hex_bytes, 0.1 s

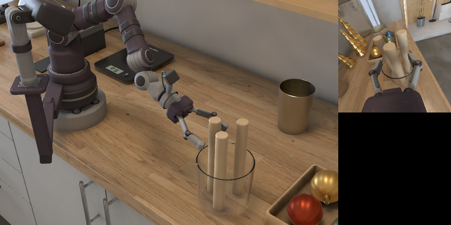R 69 580 757, 70 32 -64, -67 0 -74, 65. Camera 738, -2 57 82, 100 3 0

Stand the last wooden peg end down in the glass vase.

7F97FD7F58008008003DA
